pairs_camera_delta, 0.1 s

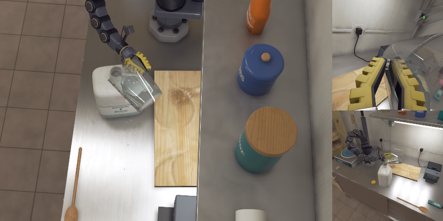R -73 -133 1592, 67 68 -28, -72 51 -48, 1. Camera 1746, 4 -37 -93

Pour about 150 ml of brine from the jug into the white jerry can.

position x=-1 y=-1 z=+0 rotation rx=-0.9 ry=+0.2 rz=-0.2 grip=-1
